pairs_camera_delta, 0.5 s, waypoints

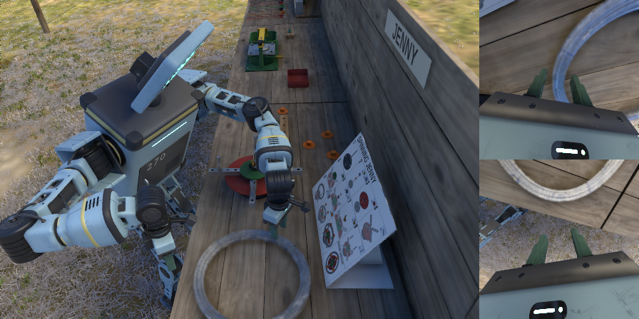R -193 269 958, 8 78 62, 40 54 -74, 46. L 127 228 1143, 8 78 62, -57 55 -62, 46. Base. Camera 1811, -8 -78 -62

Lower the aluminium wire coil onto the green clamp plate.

R: position x=+104 y=+98 z=-19 rotation rx=+3.7 ry=+36.1 rz=+28.5 | L: position x=+0 y=+5 z=+4 rotation rx=+0.0 ry=+0.1 rz=+0.0 | base forward=+0 left=+0 turn_left=+0.0
